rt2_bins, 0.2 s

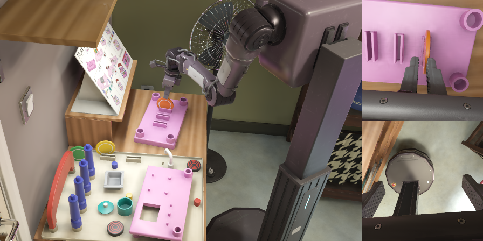R 410 -171 1220, 0 0 -100, 0 -100 0, 110. L 542 210 891, 10 10 -99, 72 -69 1, 11. Base. Camera -754 1027 1995, 64 -45 -63, -53 -85 7

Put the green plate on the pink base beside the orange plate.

0 128 128 128 128 128 128 0 111 149 129 133 120 133 229 128 128 128
